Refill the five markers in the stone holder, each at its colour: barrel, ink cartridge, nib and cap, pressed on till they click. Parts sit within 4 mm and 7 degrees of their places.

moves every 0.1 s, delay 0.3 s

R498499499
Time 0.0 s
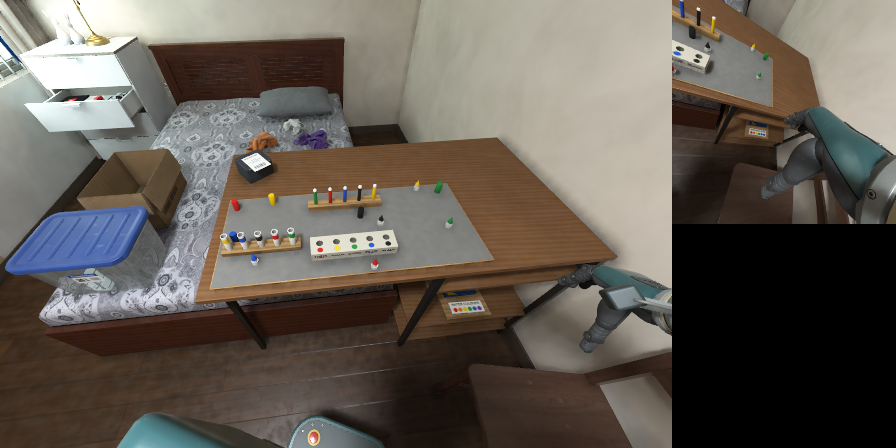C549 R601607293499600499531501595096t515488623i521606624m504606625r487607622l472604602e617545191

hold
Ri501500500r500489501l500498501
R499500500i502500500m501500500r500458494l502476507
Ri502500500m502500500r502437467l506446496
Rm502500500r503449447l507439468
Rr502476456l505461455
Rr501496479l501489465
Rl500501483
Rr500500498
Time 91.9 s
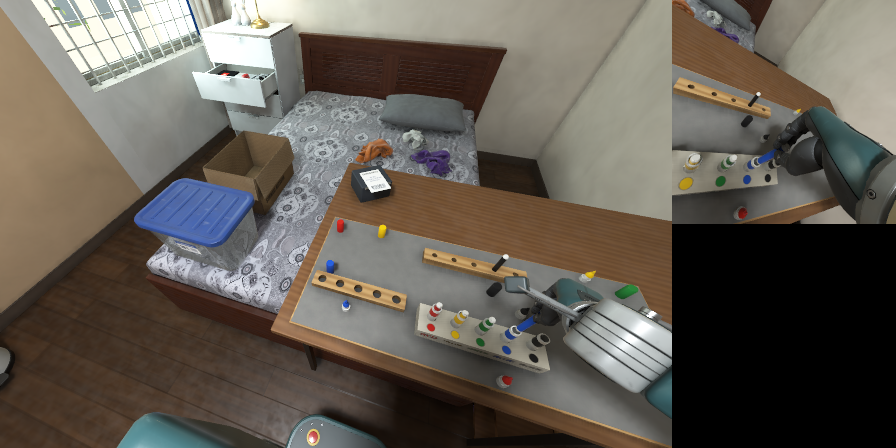C549 R595619296511599508566487573001t515537624i524551625m505556625r490543556l478542551e620567205

R499509500i499496498
R499512499t500513495i499496498m500490495
R499514498t500515495i499495498m500489495
R499511499t501517494i498495498m500487494
Rt501517493i498495498
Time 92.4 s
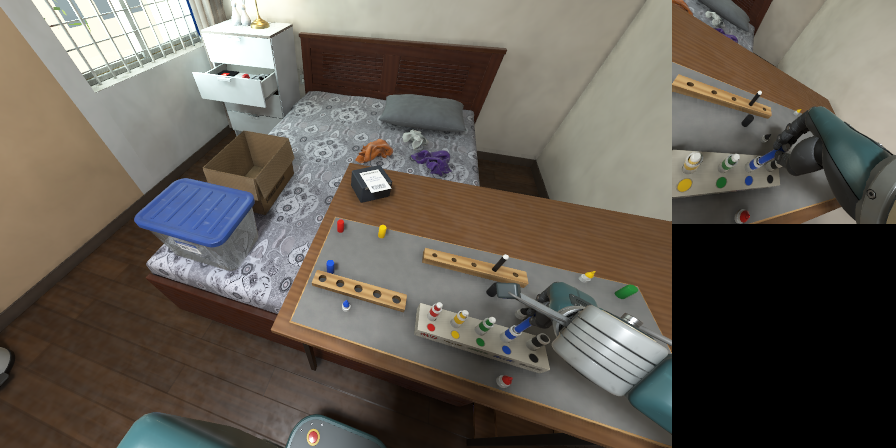C549 R595623297512599510566485573001t514537624i523550625m505557625r490543556l478542551e620569206

hold
Rm500488495
Rt501513495i499496498m500491496
R499503499t500504499i500499500m500497499
R499502499t500499500i500501500m499500500
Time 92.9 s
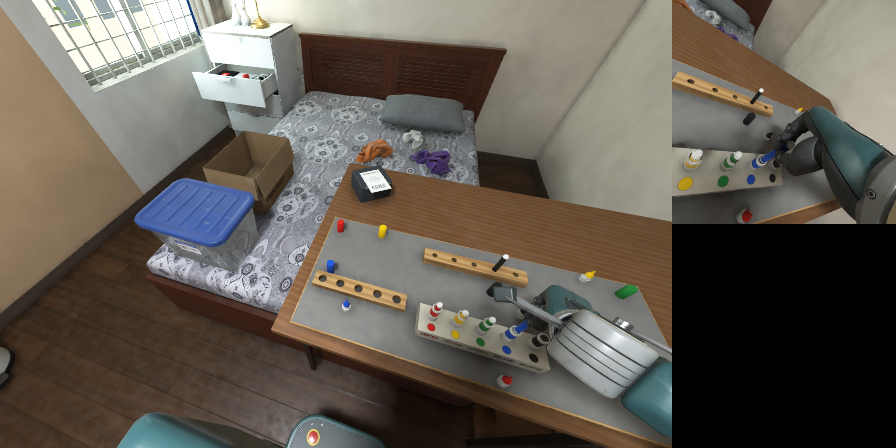C549 R595625297512599510566485573000t514538623i523549624m506558625r490543556l478542551e620570206

Rt500498500i500501500m499500500
Rt500498500i500502500m500501500
Rt500498500i500503500m500502499
Rt501494500i501509500m500505499r500499501l500499501
Rt501492500i500516500m501507499r500500503
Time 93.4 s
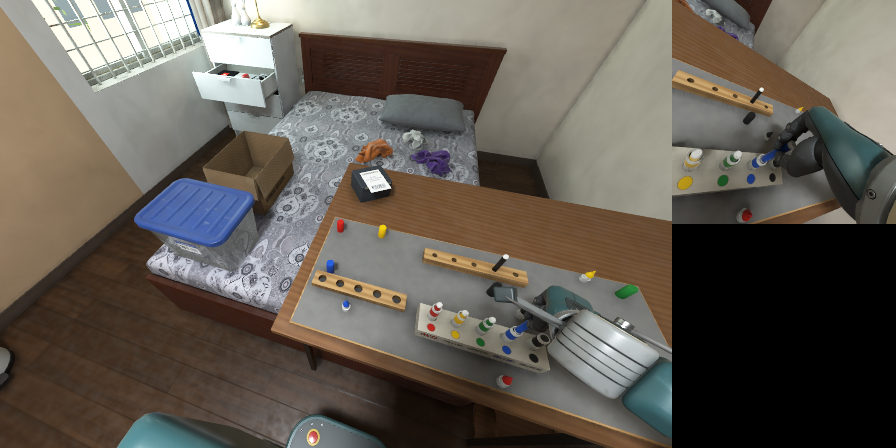C549 R595625296512599509566485573004t513536623i523550624m505560626r490543556l478542551e620570205

Rt501494501i500513501m501504500r500499504l501498505
Rt501498501i500507501m501501501r500499503l501499504
Rr500497504l501498504
Rm500499500r500498504l500500504
Rl500500504
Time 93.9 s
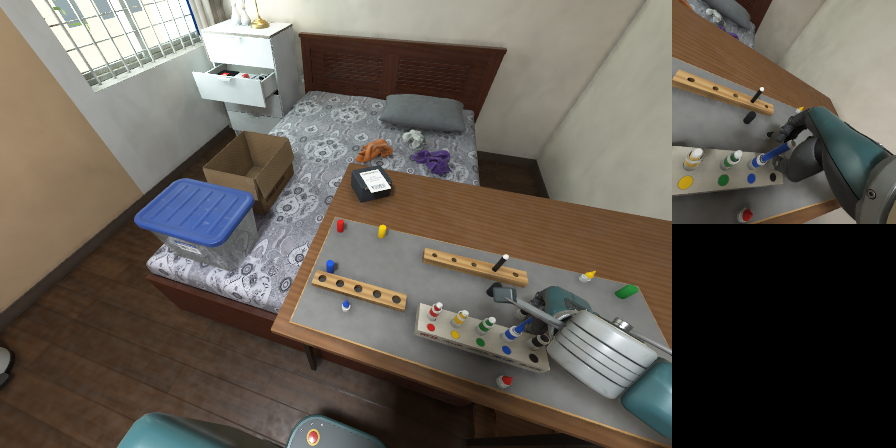C549 R595626296512599509566486573022t514528624i523565625m506566625r490542560l478540554e620570205

R498497500r500500502
R498490500r500500502
R499482500
R499476499500500501500
R499475499498500502500
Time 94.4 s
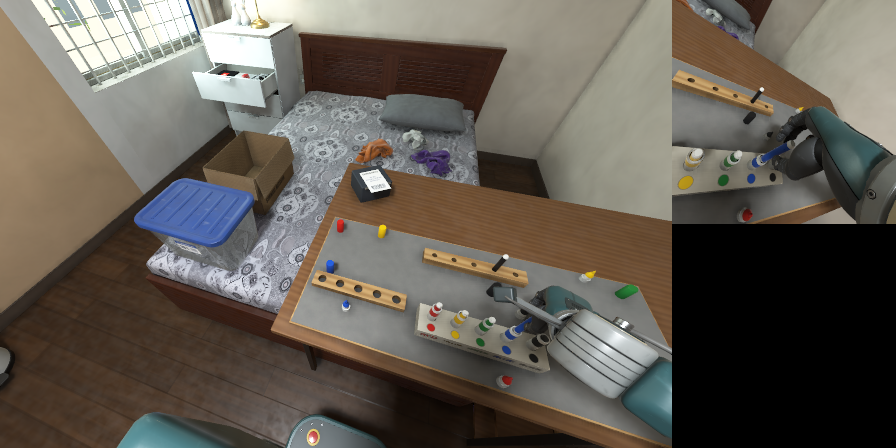C549 R594625296512599509566486573021t515529624i524565625m507565625r490540564l478539559e620570205

R501480500496500505500
R501488501494500508500
R501493501494500507500
R500495500496500505500
hold
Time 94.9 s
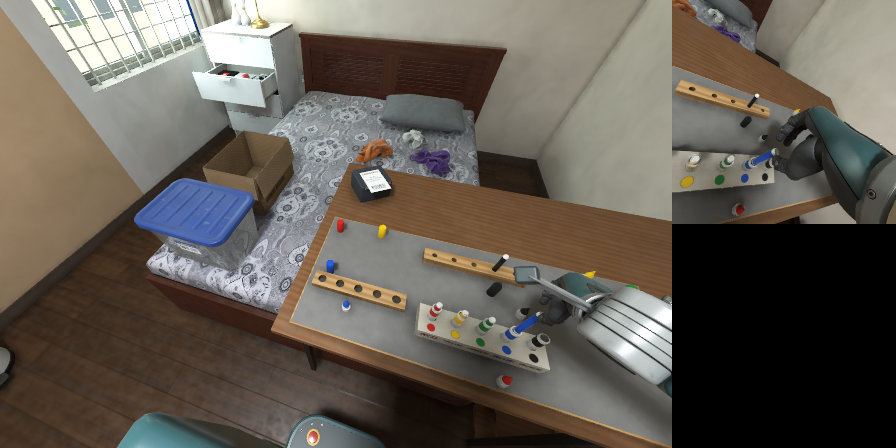C549 R595614296504600503567495574021t515529624i524565625m506565625r490540565l478539560e620565205

hold
R499500500500500500500
R499500500
Rt500503500i500498500m500498500
R500502500t500505500i500495500m500495500
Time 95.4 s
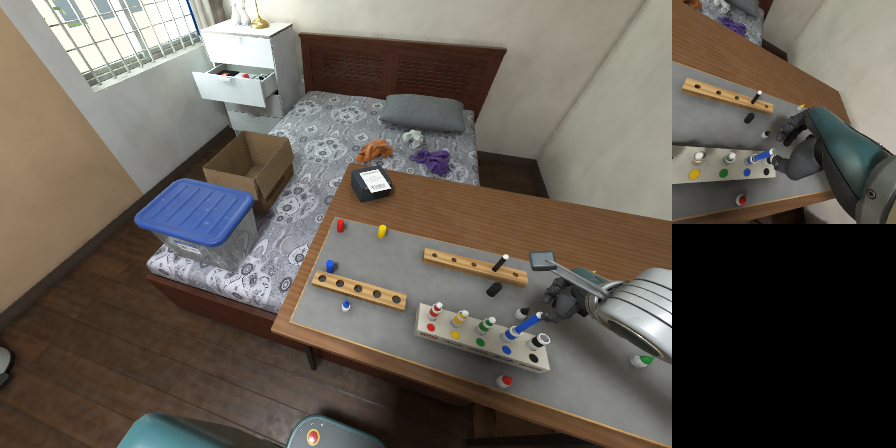C549 R595613296500600500567500574021t515529624i524565625m506565625r490540565l478539560e620565205

R501504500
R501506500t500504500i500495500m500495500
R501505501t500504500i500495500m500495500
R500503501t500504500i500495500m500495500
Rt500504500i500495500m500495500
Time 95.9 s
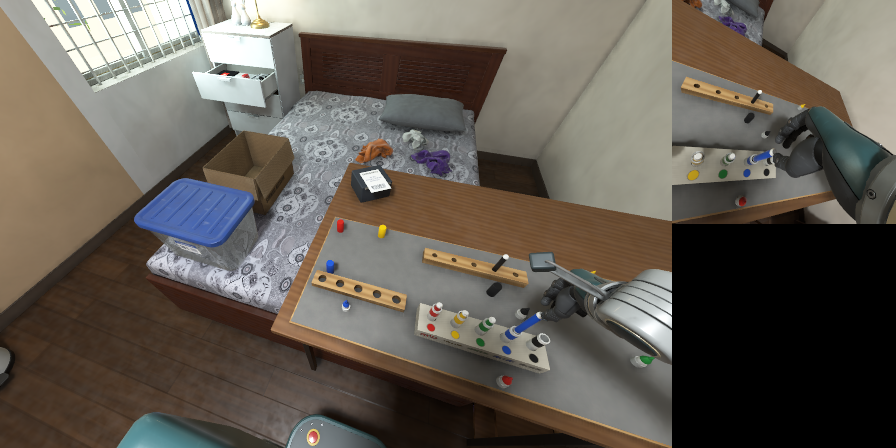C549 R596614296500600500567501574012t515533624i524560625m506560625r490540565l478539560e620565205

Rt500504500i500495500m500495500
R498500499t500504500i500495500m500495500
R499503499t500505500
R499507499t500502499m500499499
R498509499t500508497i499495498m499496498r500501499l501500499
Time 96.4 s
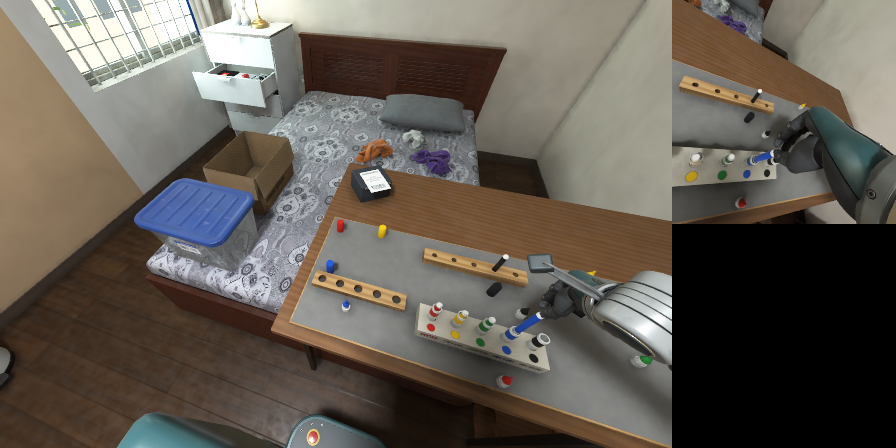C549 R596615297500600500567501574000t515539624i524553626m507553625r490540565l478539560e620565205

R498511499t501507497m499495498r500500497l501500497
R498515499
R499517499499500501500t501505499r500500497e500498499
R499514499r500501498l500501498
R499511499m500496498
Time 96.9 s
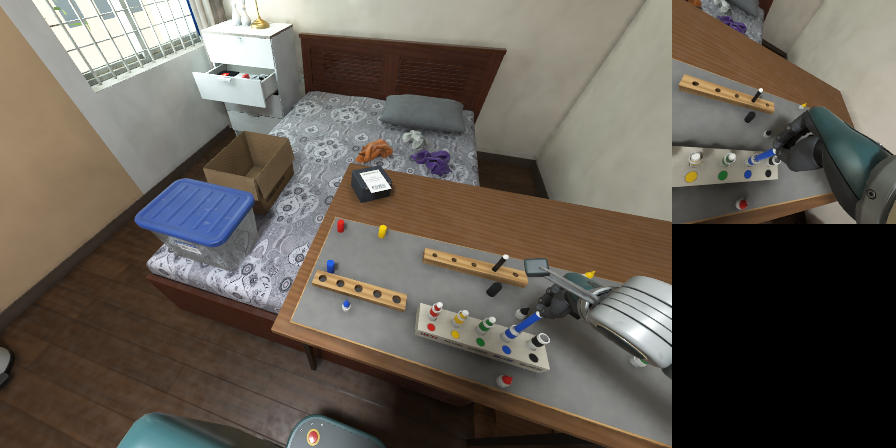C549 R597618297500600500567500574000t515544623i524551625m506551625r490540564l479539558e621566206

hold
hold
R497515499
R496522499
R497527499
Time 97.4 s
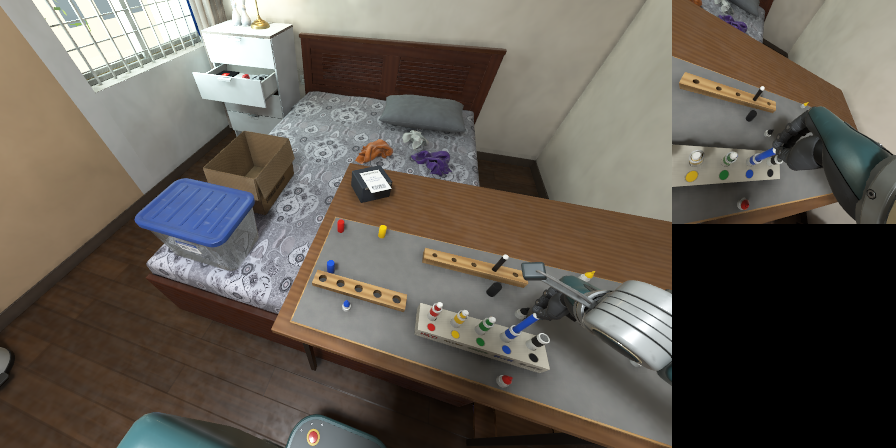C549 R597620297499600500567500574000t515545623i525551626m506551625r490541561l479540555e621565205

R498530499
R498531499
R498531498
R498530499
R499528499
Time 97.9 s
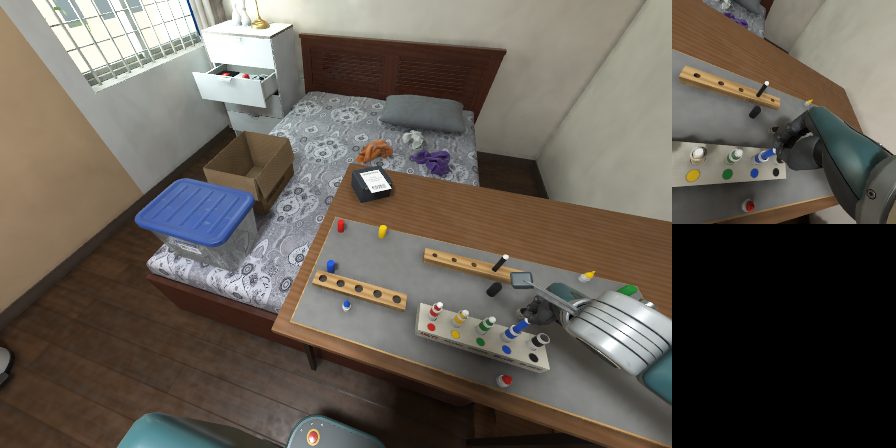C549 R596628297500600500567500574000t515545623i525551626m506551625r490541561l479540555e621568206

R499521499
R499514499
hold
hold
R499499501t500502499i498497499m500498499
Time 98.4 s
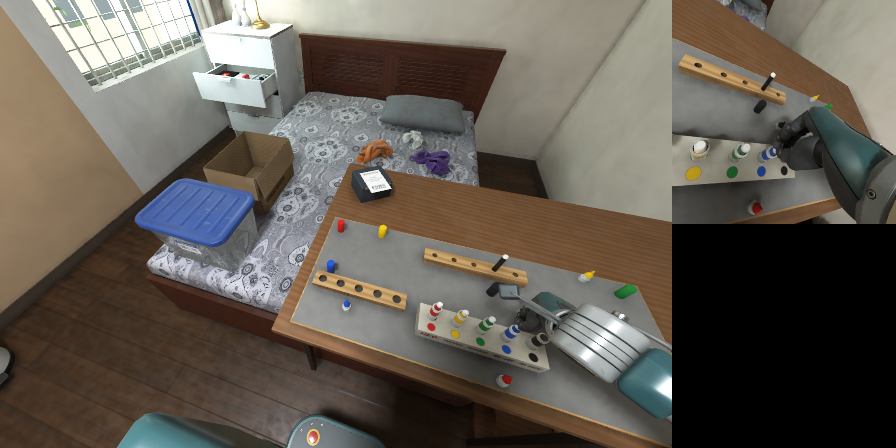C549 R596635297500600501567500574000t515545623i525551626m506551625r490541561l479540555e620571207

R501486506t500495501i500503500m500504500r500500502l500500501
R506479522500500499500t500487501i501511500m500512500r500499503l500498503
R509479536501500498500t500486501i502515501m500514500
R511487546502500498500i499511500r500500502l500499503
R513495549502500498500r500500502
R514500549502500498500e493519537
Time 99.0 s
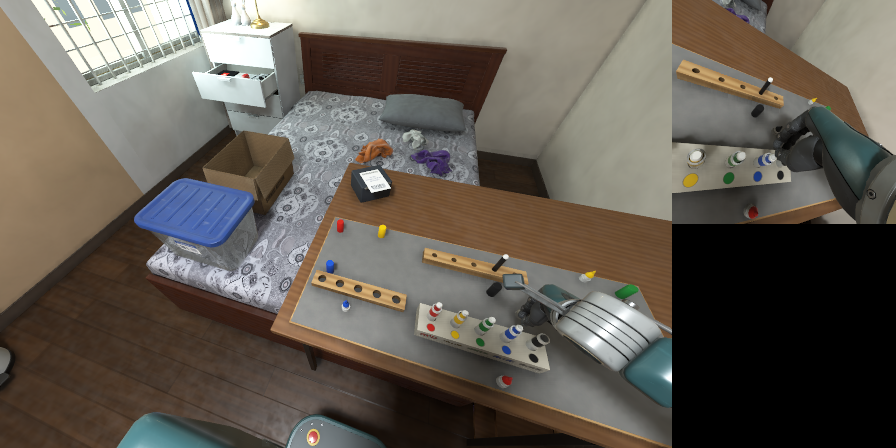C549 R597630300500600499567501574000t515539624i524554625m506555625r490540563l479540557e619572209

R514501549503500498500
R513505548503500498500
R512511545502501498500
R510513535502501498500
R507512524
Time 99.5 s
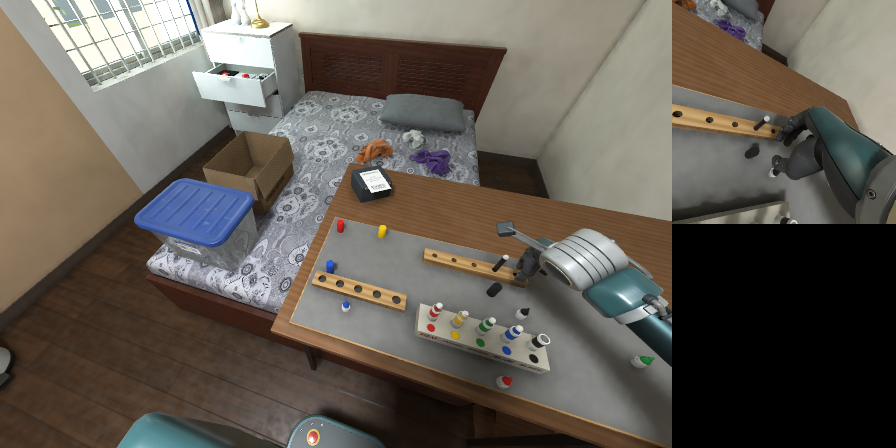C549 R604628327502600502567497574022t515529625i523565625m506565625r491540566l479539560e616585228

R504507511
R500502503501500499500
R499500499
hold
hold
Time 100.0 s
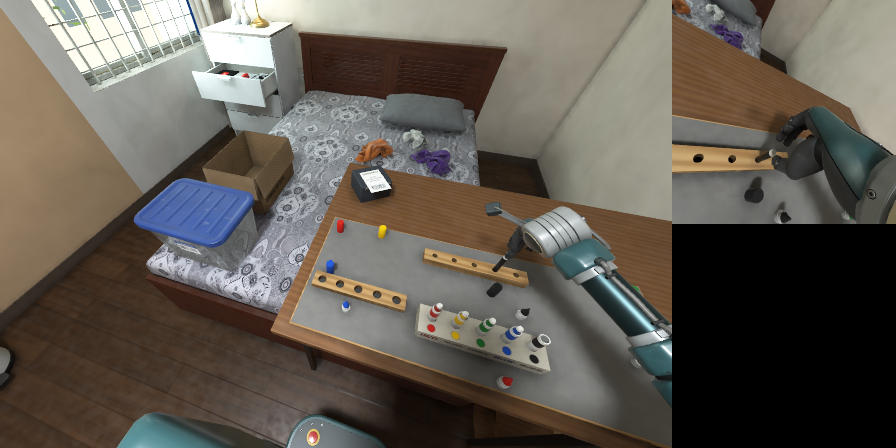C549 R609634343504600504567494574022t515529625i523565625m506565625r491540566l479539560e611591241

hold
R499506499
R499513499501500500500
R498517499
R499515499t500504500i500497500m500497500
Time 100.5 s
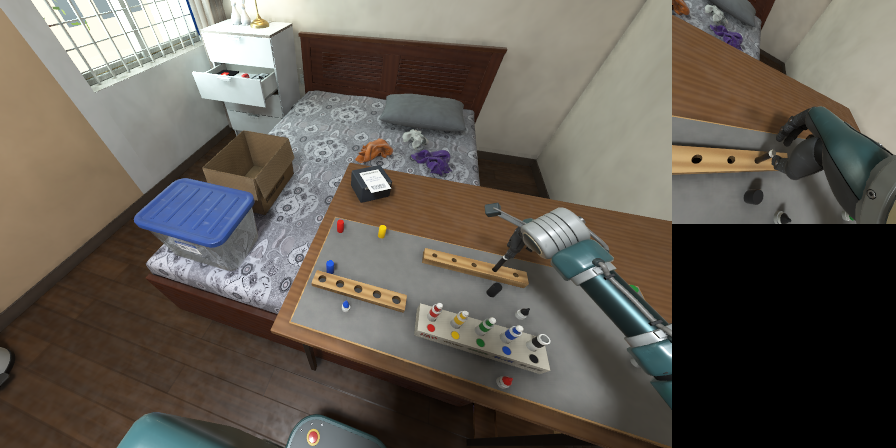C549 R610634343505600505567493574022t515529625i523565625m506565625r491540566l479539560e611591241

R499510499t500506500i500495500m500495500
R499505500t500506500i500495500
Rt500505500i500495500m500495500
Rt500505500i500495500m500495500
R499499499t500505500i500495500m500495500
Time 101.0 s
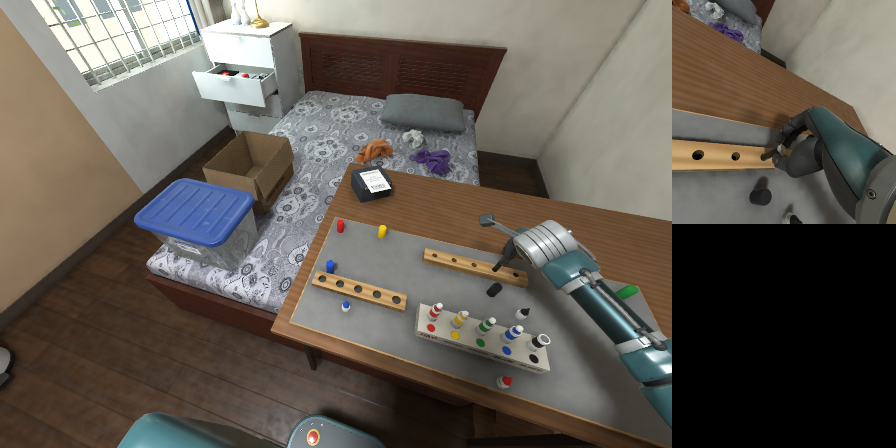C549 R610641343504600505567493574014t515533625i523562625m506562625r491540566l479539560e610593240

R499496499t500500499i500494500m500500499
R499484499t500506498i500498499m500498499e504492501
R499470498500499499500t501514495i499495497m500494497r499501498l500501498e507486500
R498464490500496500500t502518494i498495497m500492497r500500497l501500497
R498466480500493500500t502516495l501501497
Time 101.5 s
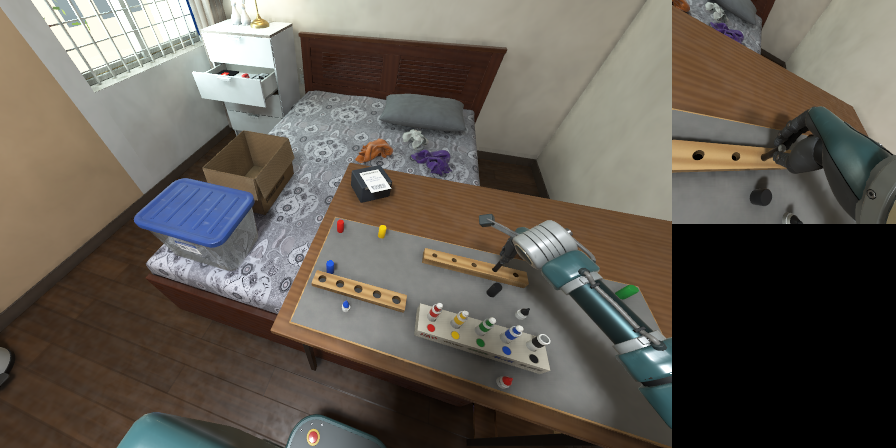C549 R609641343504600505567493574007t515535625i524556626m506558625r491540566l479539560e610594240

R498475466500488500500t501515495i498493498r500500497l501501497
R498484456500483500500m499491496r500500497
R498487451500481500500t501517494i498491497l500500498
R497488451500481500500t502519493i498490496m499489495r500500497l500500498
R497488452500481500500t502520492l500500498
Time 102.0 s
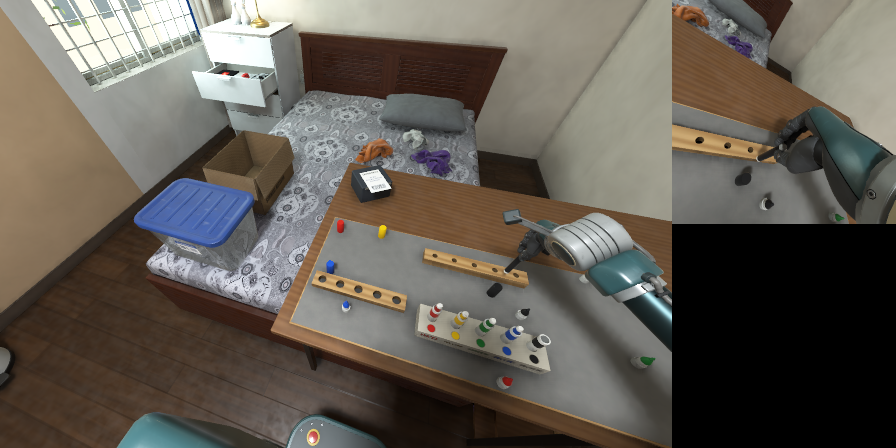C549 R609625333504600506556492583004t515538624i523557625m507558625r490540562l479540556e616585231

R497488452499481501500r500501497l500501498
R498487452499481501500l500501498
R498488453500482501500
R498490461500485500500t502519492r499501499l500501499e486452467
R498492472500489500500
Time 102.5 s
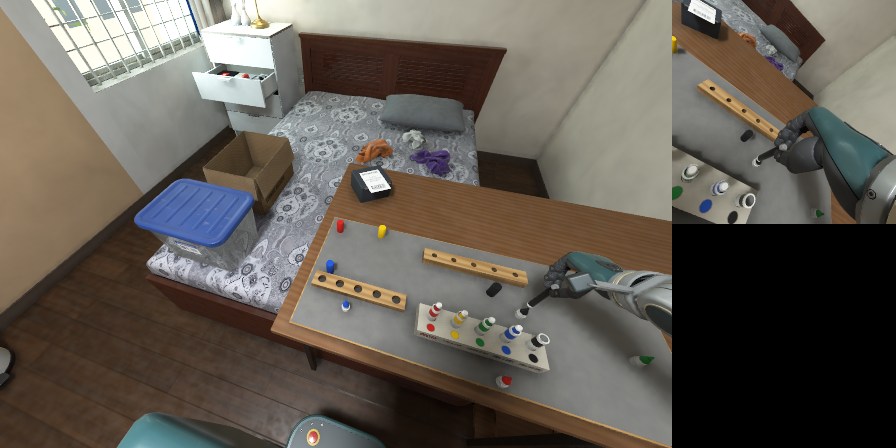C549 R608619307502600507524493597003t515539624i523556625m506558625r490541558l479541553e620561202

R499496485t502516494i499492497m500491496r499501499
Rt501514495i499493497m500492496r500502499l500500499
Rt501513495i499494497
Ri498494498
R499500500
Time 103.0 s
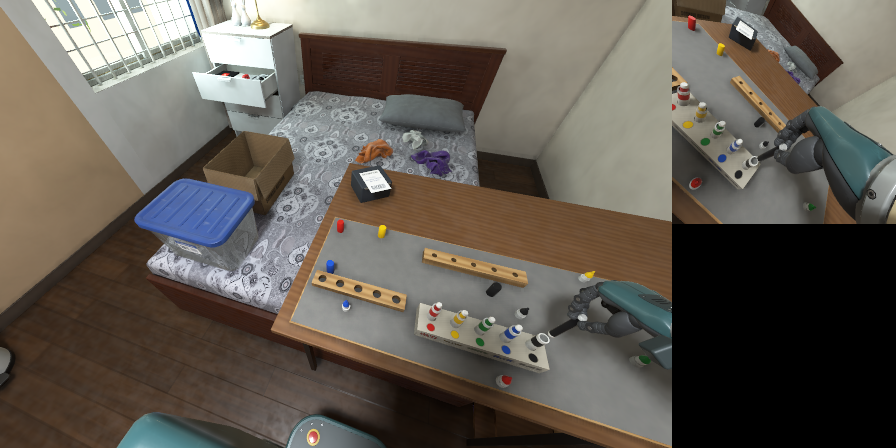C549 R608615292500600507504493600003t516538624i524555625m506558625r490542556l478542551e615539187

R498505500500500499500
R497510500501500498500
R497510499
R498508499
R498507499
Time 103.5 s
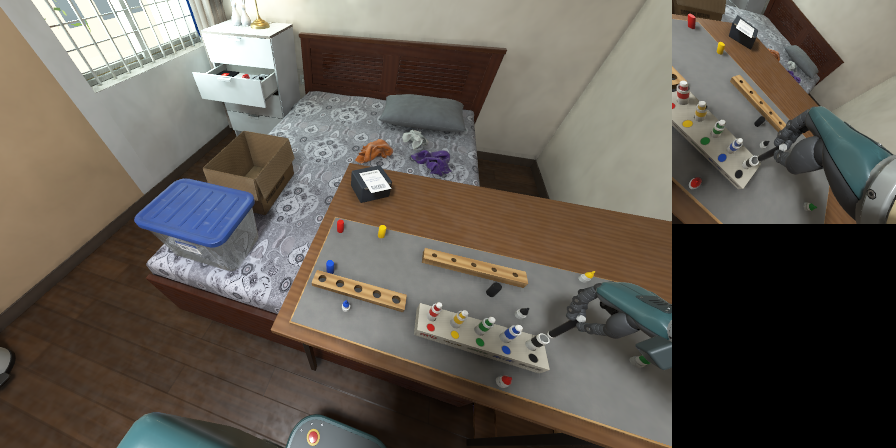C549 R608617292501600507504493600004t516538624i524555625m506558625r490543556l478542550e615540188

R498507500
R498508500
R498510499
R498511498t501514495
R499514498t501516494i498493497m499491496
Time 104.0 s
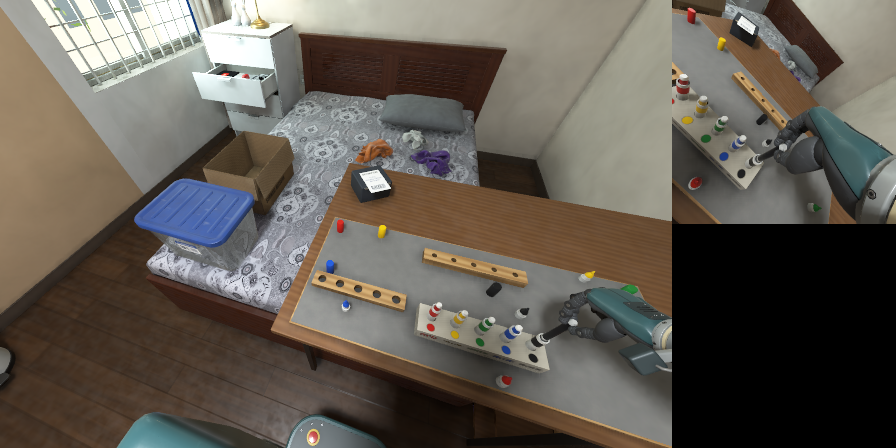C549 R608621292501600508504492600003t516538624i524555625m506558625r490543556l478542550e616542189

Rt501517494i498491497m499490496
Rt501518493i498491496m500489495
R499506499
hold
Rt500513495i498494498m500492497
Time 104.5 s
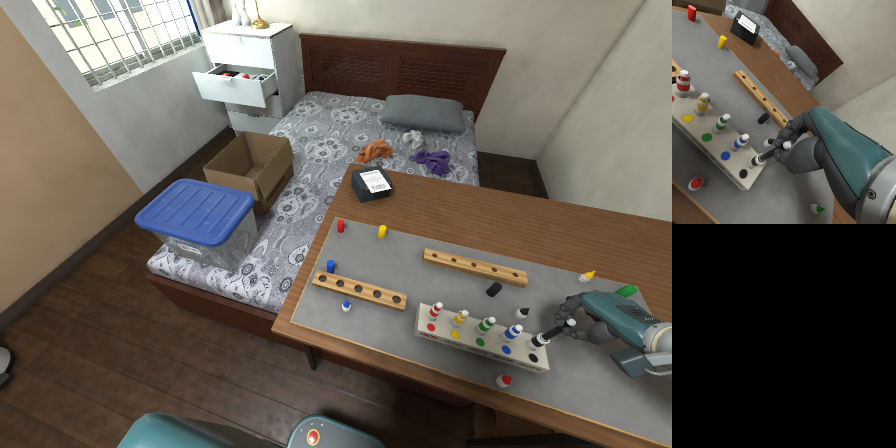C549 R608624292502600509504491600002t516540624i524555625m505558625r490543556l478542550e616543190

R499504499t500504498i499498499m499497499
R499503499t500499500i500501500m499500500
R499502499t500499500i500501500m500501500
Rt500498500i500502500m500502500
Rt500498500i500503500m500502500
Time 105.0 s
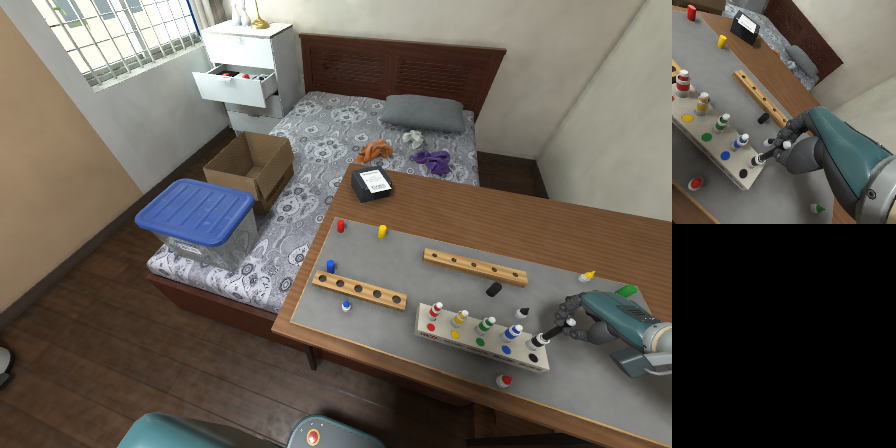C549 R608624292502600509504491600003t517539623i524555625m506558625r490543556l478542550e616543190

Rt499494500i500507500m500506500r500499501l500499501
Rt499492500i500508500m501507500r500499502l501497503
R498498500m501504500r500498506l500499504
R498490500m501500500r500499504l501499503
R498481500t499499501i500501501r500497504l501500506
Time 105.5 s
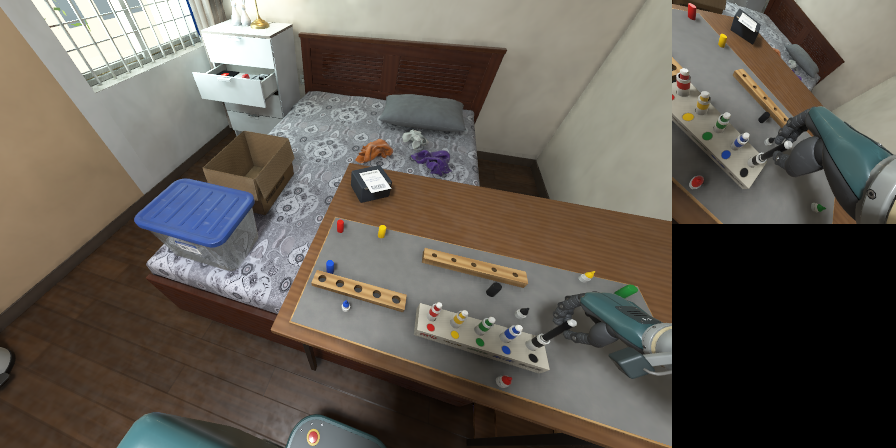C549 R608624292501600508504492600013t516534624i524561625m506563625r490543556l478541551e616543189

R499477500498500500500r500499505l501499504
R500478501495500501500l500500504
R500484502494500502500r500501503l500500502
R499491502494499502500
R499496501
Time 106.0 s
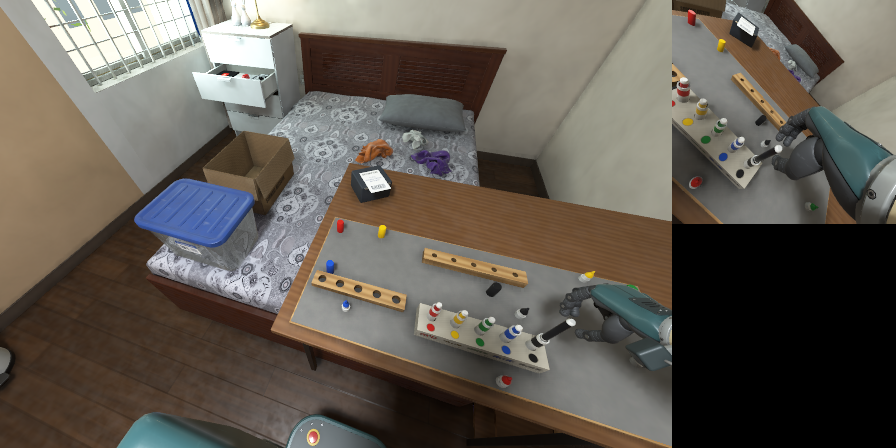C549 R608617292501600506504494600022t515529625i524565626m507565625r490540564l479539558e615541188

hold
hold
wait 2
R498503502t500504500i500496500m500498501
R497505503500501499500t500506500i500494500m500496501
R497504502t500506500i500494500m500495500
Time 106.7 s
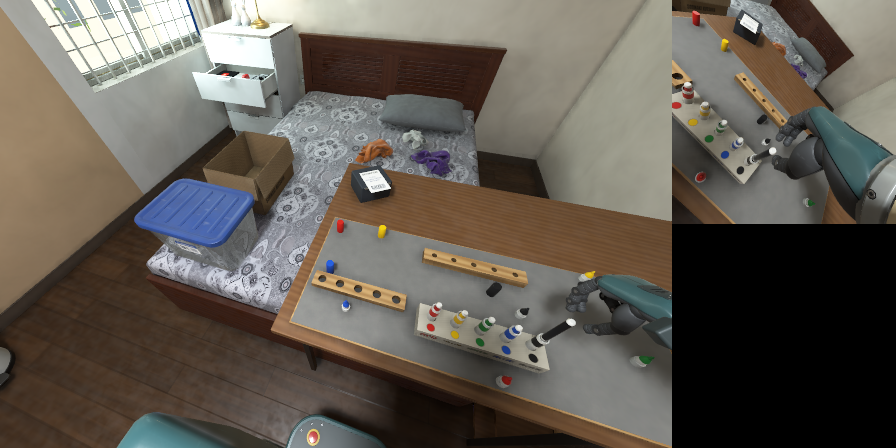C549 R608613293499600499503501600021t515529625i524565626m507565625r490540566l479539560e616542189

Rt500506500i499493500m500494500
Rt500505500i499493500m500494500
Rt500505500i500493500m500494500
R499503500t500506499i500494499m500494499
R499507500t500503499i500497499m499497499
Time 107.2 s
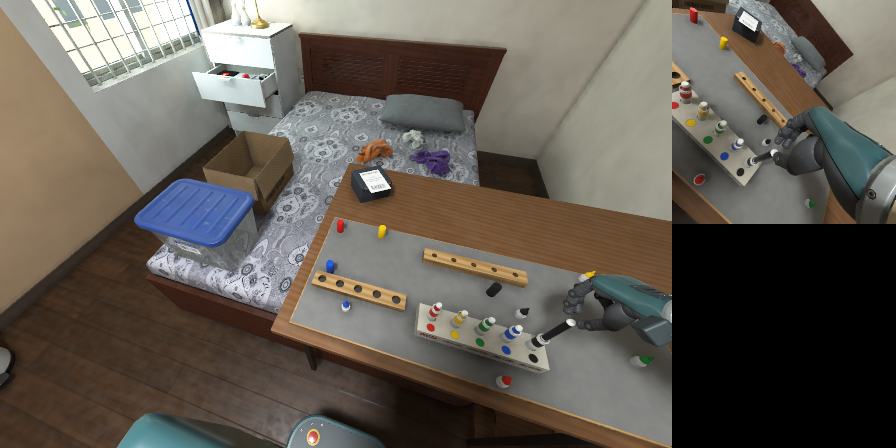C549 R608615293500600499504501600009t515535625i524559626m507560626r490540566l479539560e616544190

R498510499t500508497i499495498m499496498r500500499l500500499
R498510499t501513495i498493497m499494497r500500497l500500497
R498512499t502514495i498492497m500493497l501500497
R499515498t501506498i499495498m500496498r500500497
R499515498t500503499i499496498m500497499r500500497l501501498
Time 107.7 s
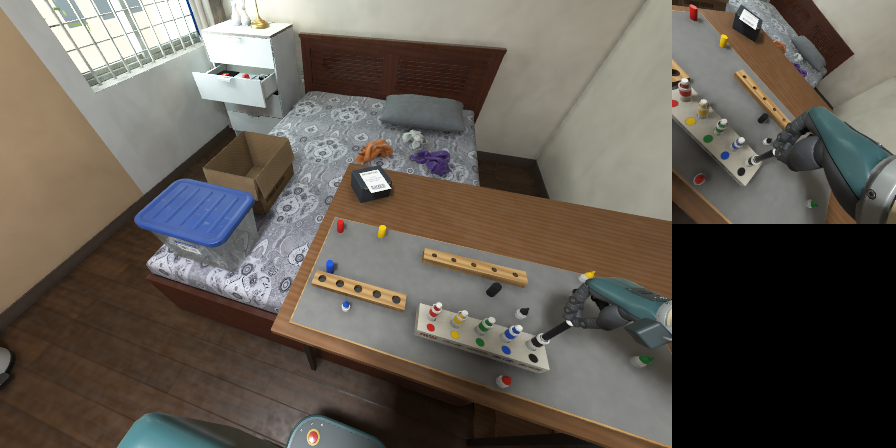C549 R608617294500600499504501600000t515542624i524551625m506553625r490540566l479539560e617544191

Rr500501498
Rl500501499
hold
R499510498
R500514497
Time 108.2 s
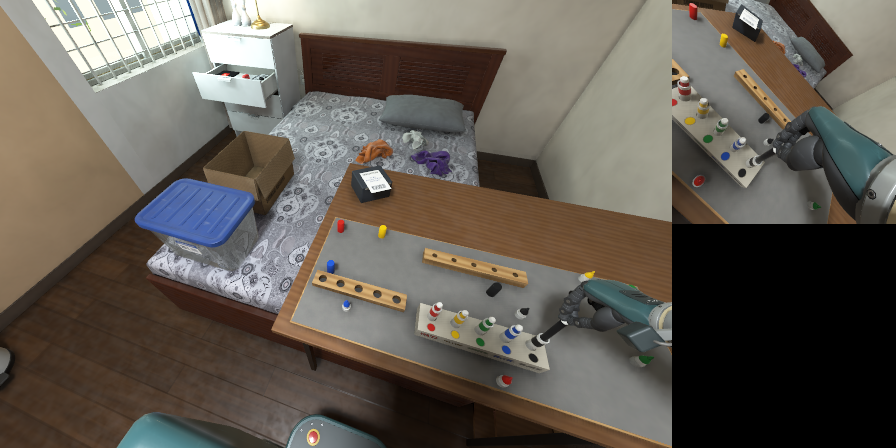C549 R608619294500600500504500600000t516546622i525552625m506552625r490541561l479540555e618545192

R500519496
R500524496
R500526496
R500528497
R499528498
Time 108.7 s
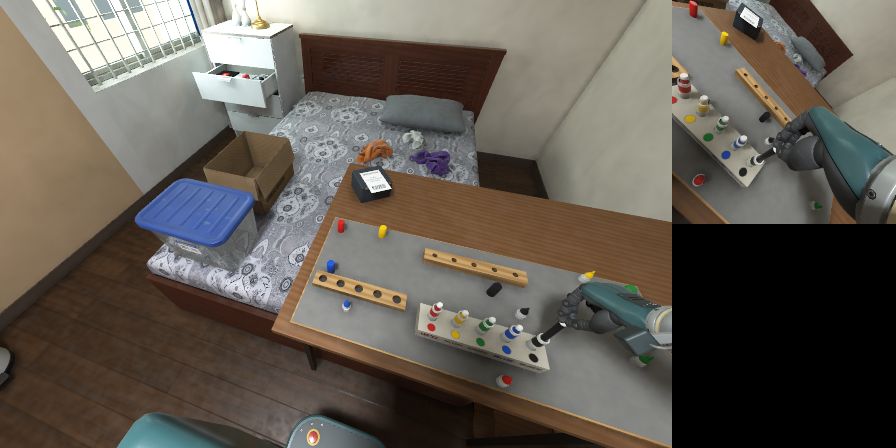C549 R609622294500600501504499600000t516546622i525552625m506552625r490541561l479541555e618546192

R498529498
R499529498
R499528498
R499526498
R499520499
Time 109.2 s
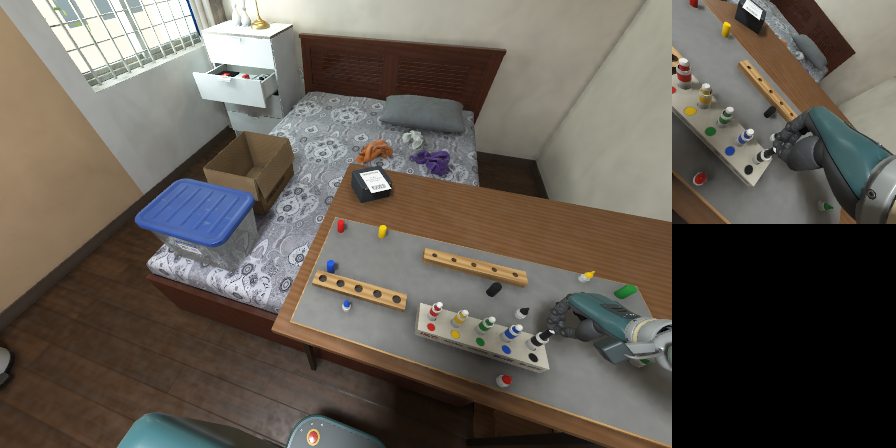C549 R609631293500600500504500600000t516546622i525552625m506552625r490541561l479541555e619549194

hold
hold
R498500498t500502500i498495499m500498499
R496489497498502501500t500497501i499500500m500502500r500500501l500499501
R494487497499508500500t500488502i500509501m500510501r500500502l500500502
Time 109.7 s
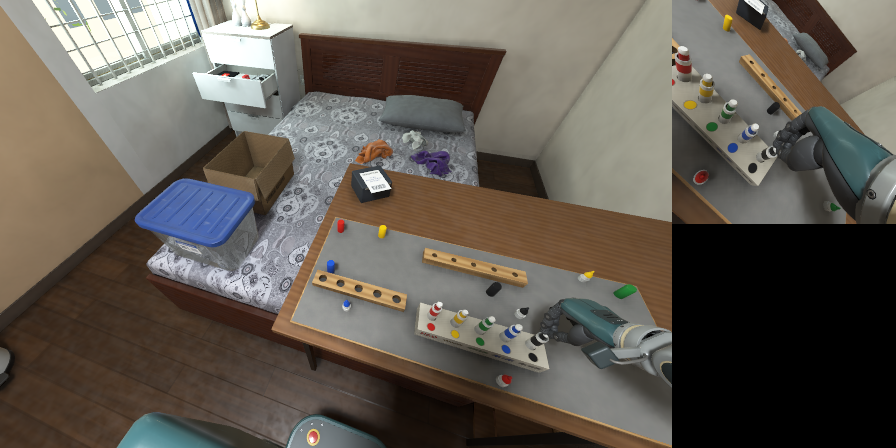C549 R609636293500600500504500600000t516546622i524552625m506552625r490541561l479541555e619552196

R492491495500514500500t500483501i500516500m500516501l500500503
R490497492500517500500t500484501i500515500r500500502l500500502
R490499492500518499500r499500502
R490499493500518499500l500499501
R490500493500518500500r500500502
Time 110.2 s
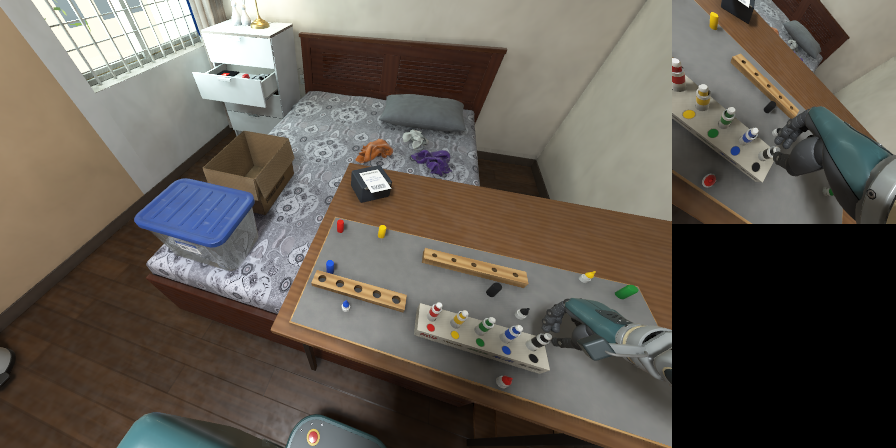C549 R606632291499600499519501598016t515532625i524562626m506564625r490541563l479540558e618549193

R490501493500518500500
R490501493500518500500l501500501
R490502492500517500500r500499501
R491502492500517500500
R490504493500517500500
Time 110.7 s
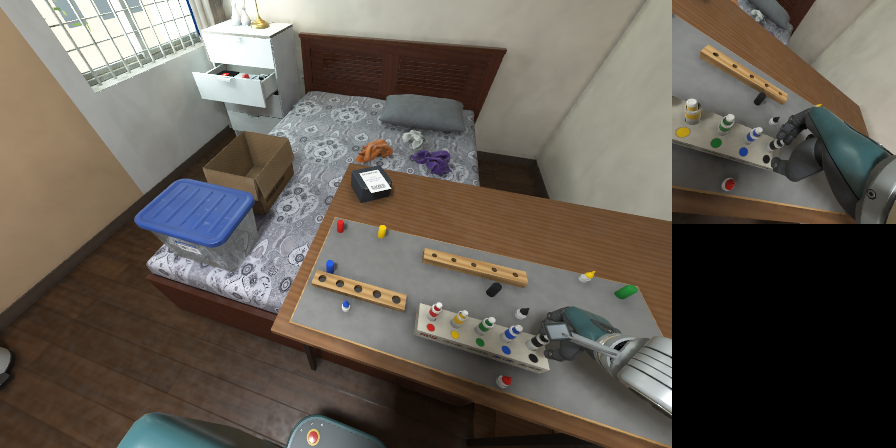C549 R601632287500600499550501586028t515525625i524568626m506568626r490541565l478539559e618550194

R490505493500518500500
R490507492500518500500
R490509492500517499500
R490511492500517499500
R490513492500517500500
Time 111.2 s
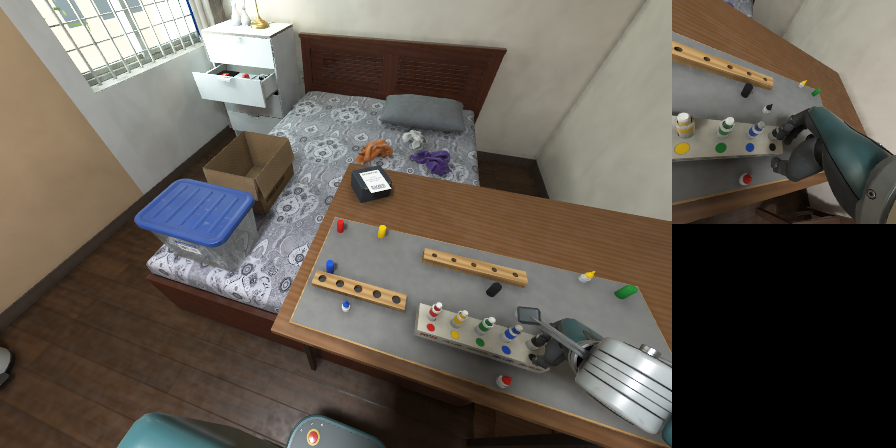C549 R597634283499600500576501565028t515525625i524568626m506568626r490540566l479539560e620558198

R490514492499517500500
R490515493499517500500
R490514493500517500500
R490513493500517500500
R492511494500514499500
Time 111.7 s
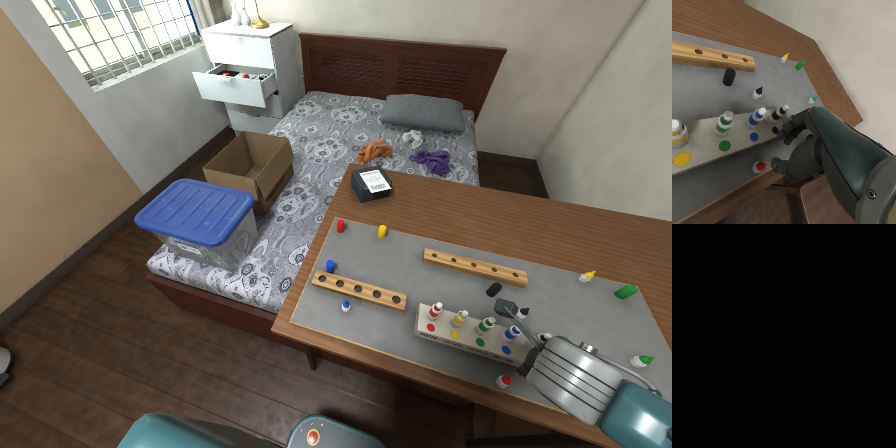C549 R592640279500600499593500538028t515525625i524568626m506568626r490540566l479539560e619571205

R494508496500510499500
R496504497
hold
hold
hold
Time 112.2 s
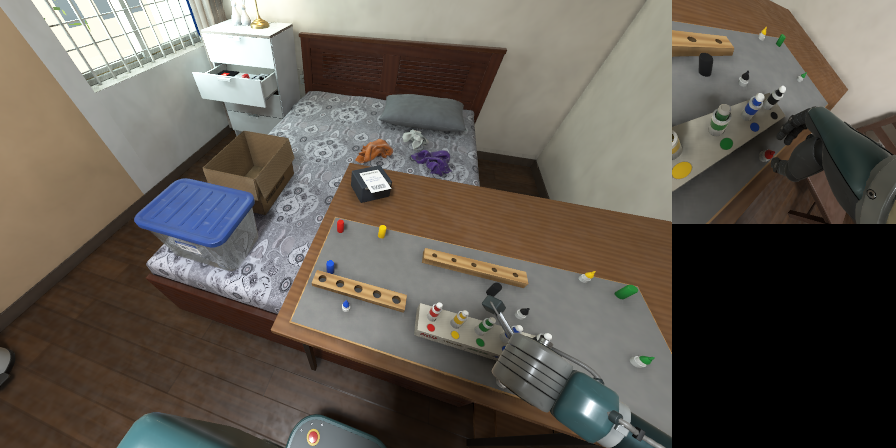C549 R589646276500600500599500513028t515525625i524568626m506568626r490540566l479539560e617583211

R500510500499500501500
R500520499e500502500
R499525499
R499522500t500504500i500497500m500496500
R498515499t500506500i500494500m500494500
R499507499t500506500
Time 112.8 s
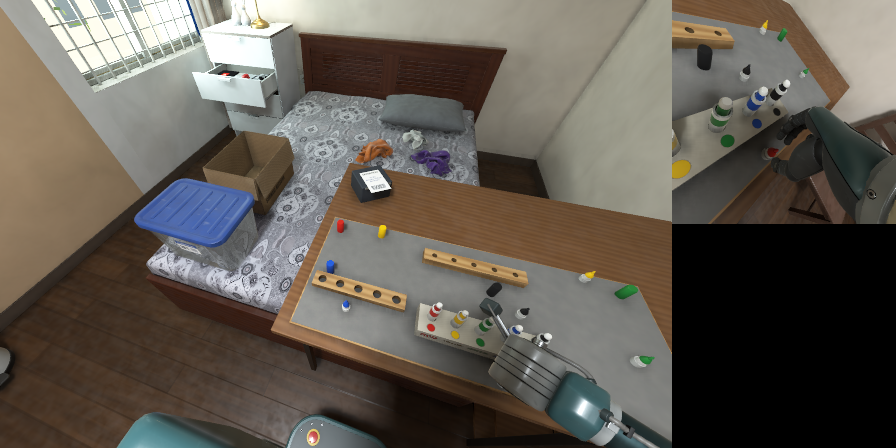C549 R589651276499600499599501513028t515525625i524568626m506568626r490540566l479539560e616585211

Rt500505500i500494500m500494500
Rt500505500i500494500m500494500
Rt500505500i500494500m500494500
R499497500t500501499i500494499m500499499
R498485501t500508498i499497499m500496498r500500499
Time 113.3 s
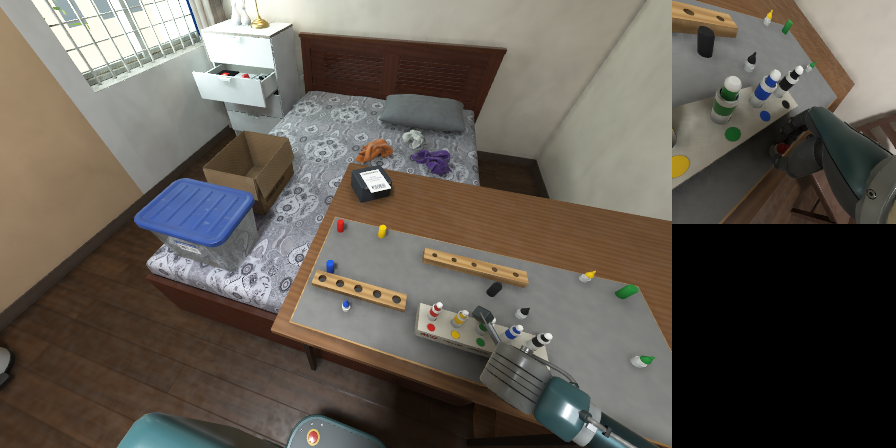C549 R589658276499600499599501513016t515531625i524562626m506562626r490540566l479539560e615587212

R496471503t501515495i499495497m500494496r500500497l500500497
R490461508i499496498
R484459514500499500500i499495498m499492497r500500497
R484469515500493500500t502514495i498493498m499492497r500500497l501500498
R486482513500486500500t502516494i498492497m499491496r500500497l501501498
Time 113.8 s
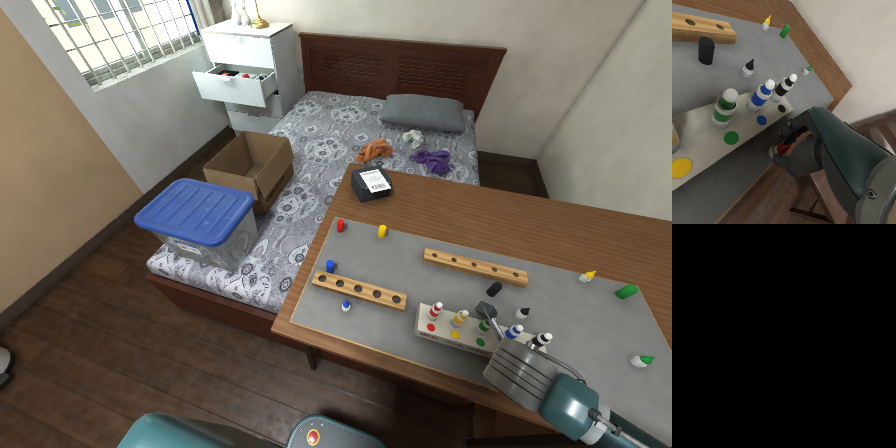C549 R588651276500600499599501513011t515533625i524558626m506559626r490540565l479539559e616586212

R486488512500483500500i498491497r500500497l501501498
R483489514500482500500r500500497l500500498e502496507
R480490518500482500500l500500498e501499512
R477491521501482500500r500501497l500500498
R476491522500482500500
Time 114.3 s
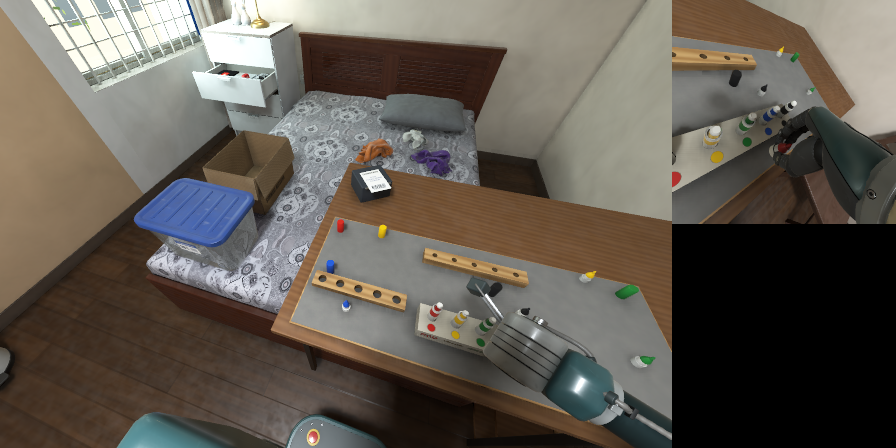C549 R581637284499600499595501530008t516535624i524558625m505558625r490540561l479540555e616586218

R475490523500482500500l500501498
R475490523500482501500
R476491522501482501500t501516495r499501499
R476491522501482500500
R477491521500483500500
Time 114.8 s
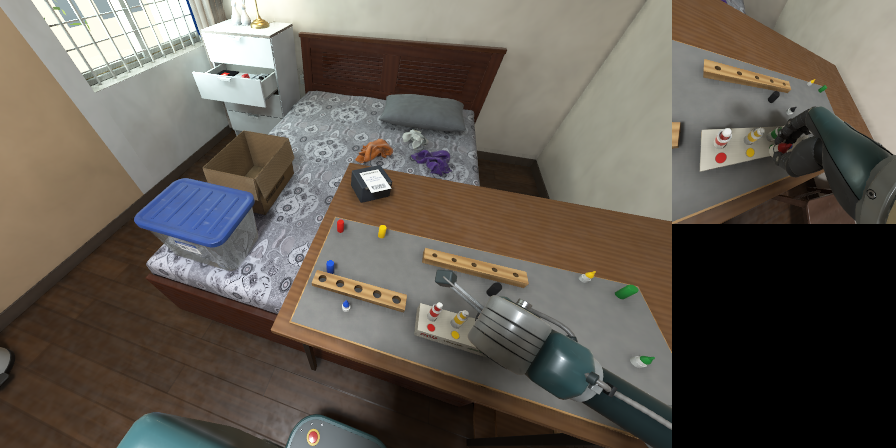C549 R570632295500600499580501560008t516535624i524558625m505558625r491541557l479540552e614589229

R480492517500487500500r500502499l500501500
R486494513501490500500e498497511
R492497506
hold
hold
